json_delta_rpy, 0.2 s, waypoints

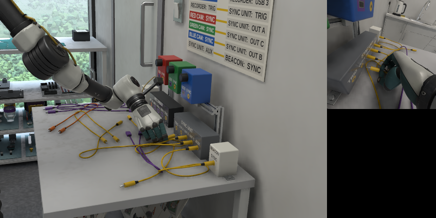R 164 -713 7, 5 -46 -89, -89 -42 17, 0, tips 17 37 106, 19 53 108, 7 45 62, -10 43 56, -22 42 51. Base. Camera -955 -890 494, 94 16 -31, 17 -98 3

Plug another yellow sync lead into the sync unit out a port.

{"arm": {"position": {"x": 1.1, "y": -6.1, "z": 3.0}, "rotation": {"roll": -0.4, "pitch": 0.2, "yaw": -0.5}, "thumb": {"thumb_x": 1.8, "thumb_y": 6.8, "thumb_z": -3.3}, "index": {"index_x": 1.1, "index_y": -7.0, "index_z": -4.3}, "middle": {"middle_x": 0.0, "middle_y": 0.0, "middle_z": -0.1}, "ring": {"ring_x": -0.1, "ring_y": 0.2, "ring_z": -0.1}, "little": {"little_x": 0.7, "little_y": -0.8, "little_z": 0.8}}}
